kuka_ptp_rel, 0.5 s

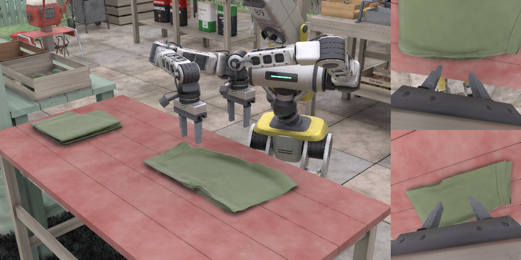R joints 114 37 -105 86 109 -91 75, 491 -191 972, 0 1 -100, -48 -88 -1, 63. L joints 122 -2 -99 95 121 -79 63, 315 -91 970, 0 1 -100, -48 -88 -1, 63. Torso joints 319. Base. Camera 1766 394 1609, -84 -37 -40, -40 92 -3

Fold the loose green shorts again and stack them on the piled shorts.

R: PTP_REL {A1 0.33, A2 0.23, A3 -0.53, A4 0.31, A5 0.18, A6 0.27, A7 -0.08}
L: PTP_REL {A1 -0.07, A2 -0.06, A3 -0.02, A4 0.01, A5 -0.06, A6 0.10, A7 0.06}
SET_base({forward -3.8, left -1.0, turn_left 4.12})
